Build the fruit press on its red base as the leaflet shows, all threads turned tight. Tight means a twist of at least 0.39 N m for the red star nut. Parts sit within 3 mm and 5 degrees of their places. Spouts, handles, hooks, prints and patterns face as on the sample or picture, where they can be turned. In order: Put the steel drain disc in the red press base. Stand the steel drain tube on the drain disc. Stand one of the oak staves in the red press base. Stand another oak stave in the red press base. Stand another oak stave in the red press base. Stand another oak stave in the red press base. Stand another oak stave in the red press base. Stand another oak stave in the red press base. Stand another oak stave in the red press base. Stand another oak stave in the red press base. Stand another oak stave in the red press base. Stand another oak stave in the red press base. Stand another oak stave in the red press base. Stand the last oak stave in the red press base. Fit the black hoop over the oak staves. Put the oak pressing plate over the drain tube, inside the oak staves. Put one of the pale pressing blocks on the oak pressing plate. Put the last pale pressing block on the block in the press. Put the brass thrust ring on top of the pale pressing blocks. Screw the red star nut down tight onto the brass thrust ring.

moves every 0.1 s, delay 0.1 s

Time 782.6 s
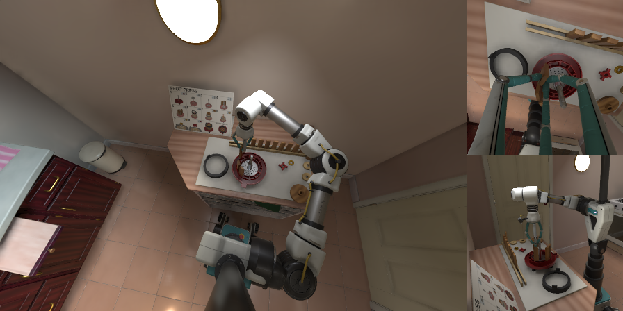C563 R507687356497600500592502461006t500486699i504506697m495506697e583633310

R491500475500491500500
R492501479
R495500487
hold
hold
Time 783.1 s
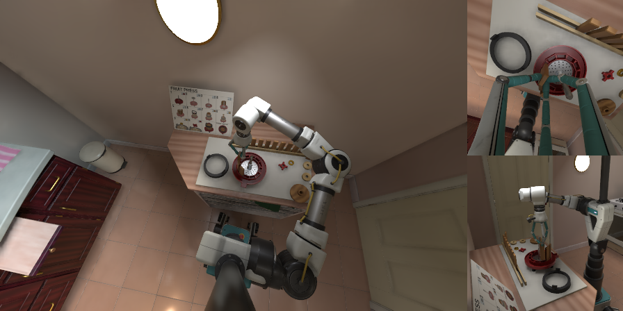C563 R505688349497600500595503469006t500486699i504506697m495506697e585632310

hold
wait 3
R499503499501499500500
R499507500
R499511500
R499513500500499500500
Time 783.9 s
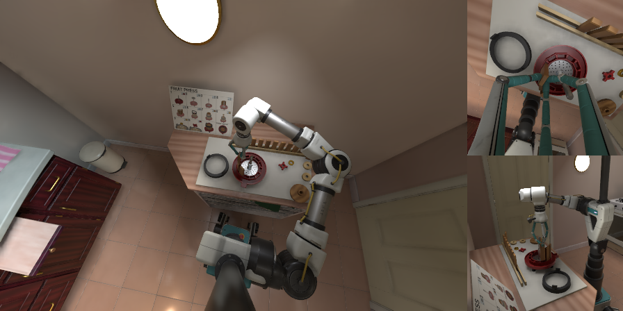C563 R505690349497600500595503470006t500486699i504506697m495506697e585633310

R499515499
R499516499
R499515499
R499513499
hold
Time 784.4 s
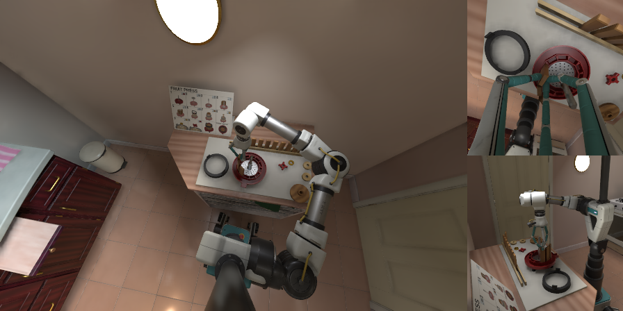C563 R505696349497600500595503470006t500486699i504506697m495506697e586637310

hold
R498500500i488489493
hold
hold
R499499499
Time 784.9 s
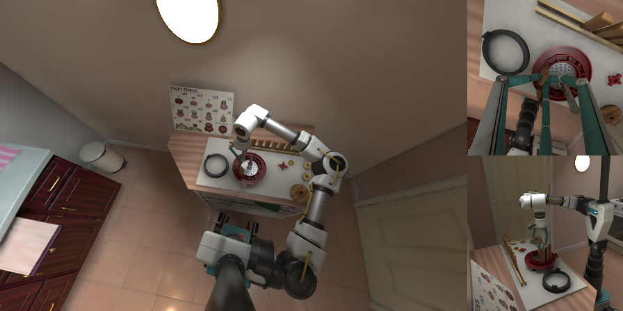C563 R505698349497600500595503470006t500486699i504506697m495506697e586638310

hold
Rt500508497i494494497m507495497
R499500499t500501500i499500500m500500501
Rt500499500i501500500m499500500
Rt500499500i501501500m498500500
R499495500t500498500i502500500m498500500
R498486500t500498500i502501500m498501500
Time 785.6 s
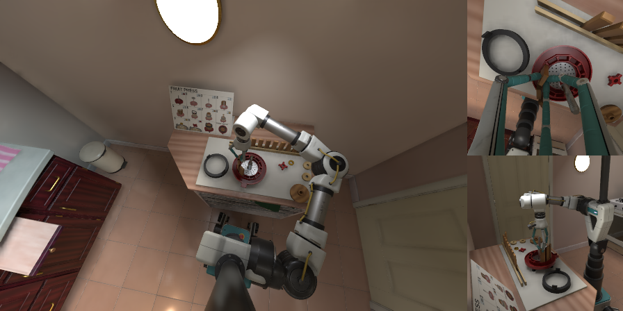C563 R505698349497600500595503470010t500484699i506507697m494507697e586638310

R499478500500503500500t500495500i506502500m494503500
R499473501500507500500t500490500i513506501m487506501
R502475504500513499500t500492500i514506501m487506501
R505479510500518499500i510504501m490504501
R508485514500521499500i505501501m495501501
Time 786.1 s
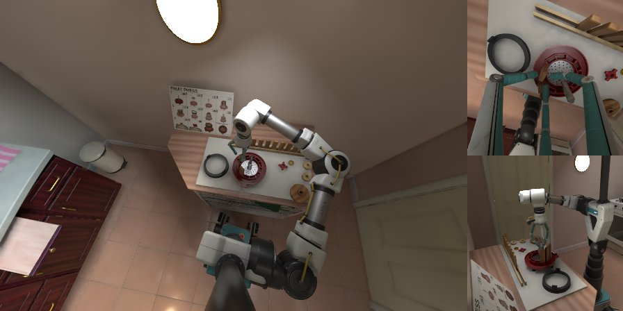C563 R506689350497600501592503461036t500473699i519513698m480513698e585632310

R511490518500522499500m498500501
R512495519500523499500i502500501m499500501
R512498520500523499500
R511500520500523500500
R511500521500522500500
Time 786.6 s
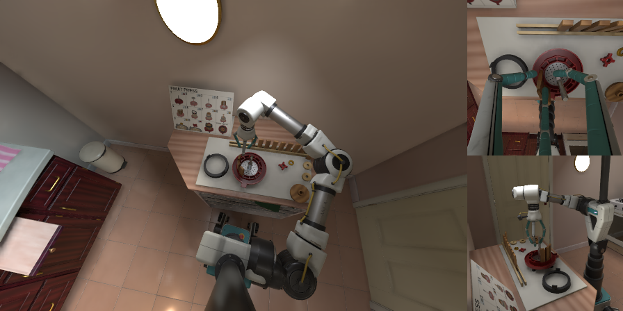C563 R511686358499600501574502433041t500473699i523513700m477513700e585631309

R512501520500522500500
R512502520500522499500
R512503520500523499500
R512503520501523499500
R512503520501523499500
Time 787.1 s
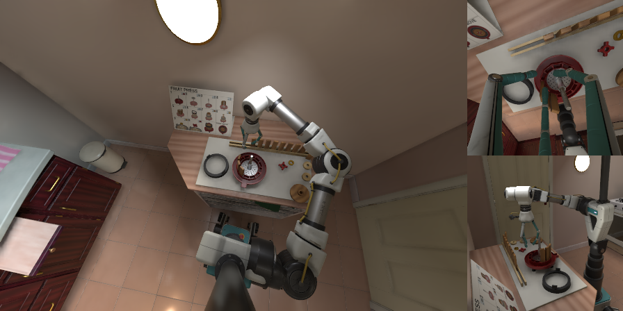C563 R517687367499600500548501412041t500473699i523513700m477513700e584631310

R512503520500522499500
R511504520500522500500
R511505520500522500500
R511507519500523500500
R511508519500523499500
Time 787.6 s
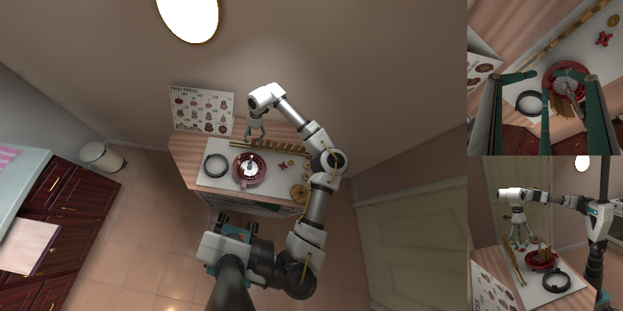C563 R522690376500600501516501401041t500473699i523513700m477513700e581632311

R510510518500522499500
R509513517500521499500
R508515513500516500500
R505516509
R502512504501504500500
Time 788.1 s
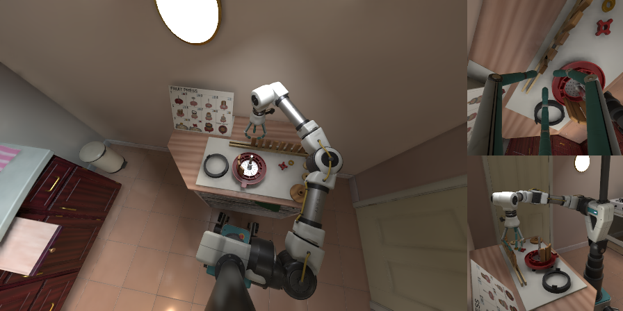C563 R527695384500600500486500401041t500473699i523513700m477513700e579635313

R500507501
hold
hold
hold
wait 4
R499507498
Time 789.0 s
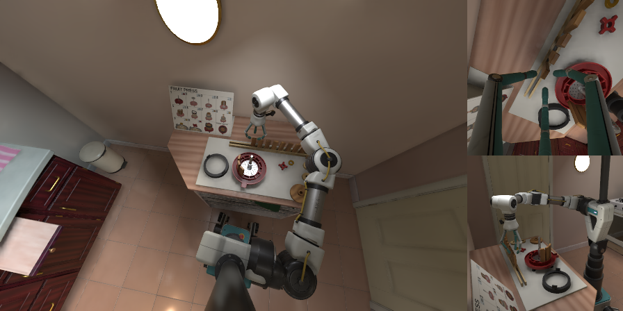C563 R527698385500600500484501401041t500473699i523513700m477513700e580636313

R500515498499500500500
R500521497
R500520498t500502501i497499500m503498500
R499515498t500507501i492496500m508496500
R499508499t500512500i489494500m511494500
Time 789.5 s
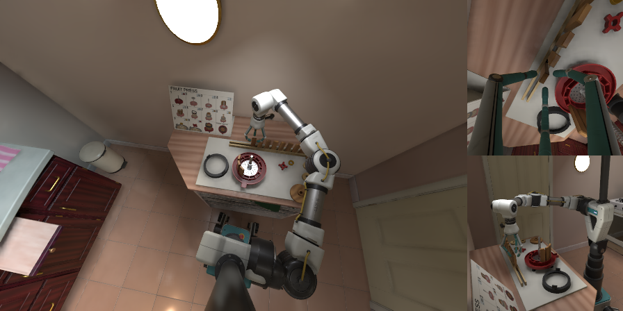C563 R528705384500600499484499401035t500476700i521512700m480512700e581640313

R499503499t500513500i489494500m511494500
Rt500503499i497498499m503498499
Rt500507497i491495496m509494496
Rt500513494i485490493m515490493
Rt500517494i482488492m518488492
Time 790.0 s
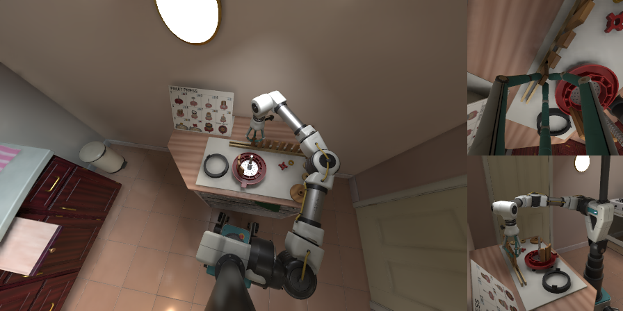C563 R528706384500600500484500401009t500486698i507506697m493506697e581640313

Rt500517494i488489494m512489494
Rt500517494i491489495m510489495
R499497499
R499490499t500516495m509488495
R499482499500499500500i492488496
R498473499500497500500
R498468499500494500500i492487496m508487495
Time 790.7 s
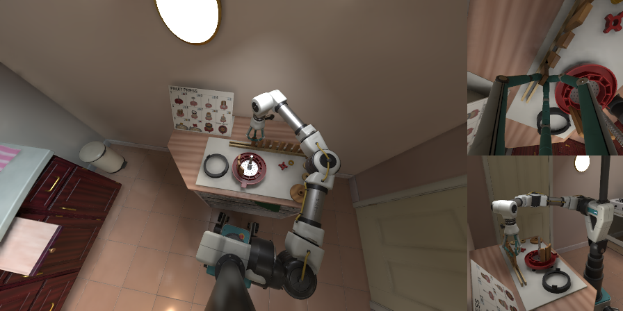C563 R528703384500600500485500401006t500486699i505505697m495505697e581638313

R497467496500488500500
R495469493501483500500
R492473488501480500500i488491493m513491493
R489478484501478500500
R486483481501478500500
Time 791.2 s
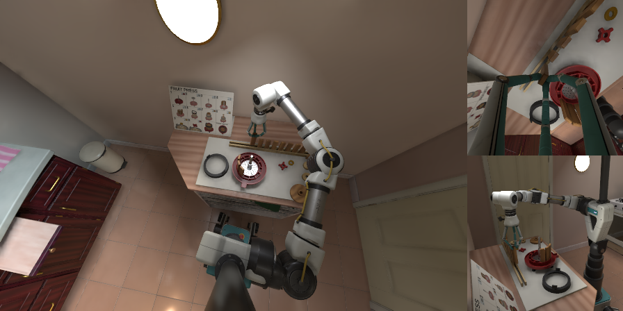C563 R526691382500600501506501400006t500486699i504505697m495505697e581632311

R485488478500478500500
R484492476500478500500
R483496475500478500500
R482499474501478500500
R482500474501478500500e507499496
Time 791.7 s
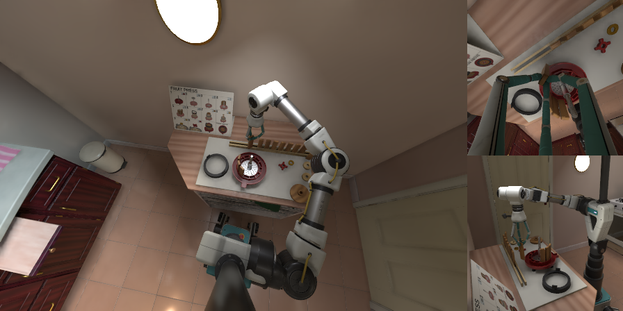C563 R520687372500600501538501407006t500486699i505506697m496506697e583631310

R483501474500479500500
R483501475500479500500
R483501474500483501500
R482501474500487501500
R484501477
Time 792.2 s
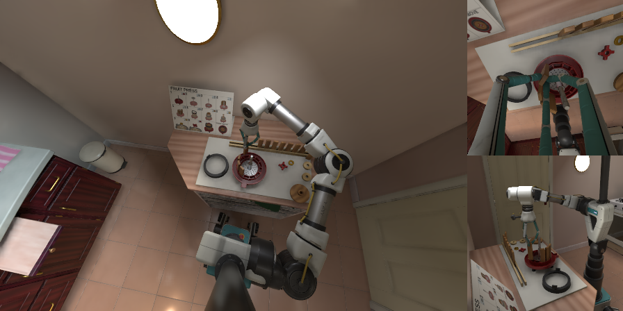C563 R513687361499600502564503423006t500486699i505506697m496506697e586630309

R487501482
R492500489499499500500
hold
R498499498
R498499499500500500500
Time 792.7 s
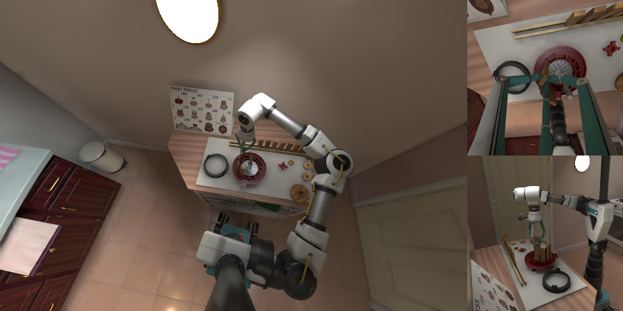C563 R510688356498600501567502426006t500486699i505506697m496506697e585631309

hold
hold
hold
R499503499502500500500
R499507498503500501500
R499511498503500501500
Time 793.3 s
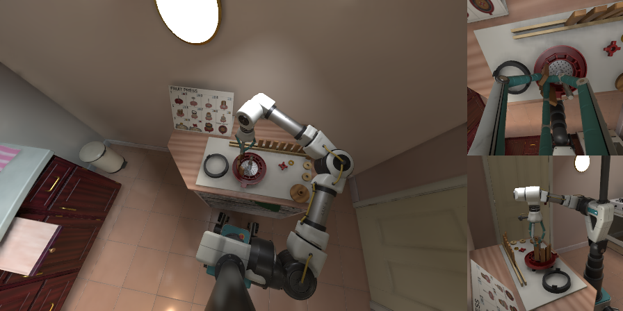C563 R509689356498600503567504426006t500486699i505506697m496506697e586631309

R500513498502501501500
R499515499
R499516499
R499515499
R499513500
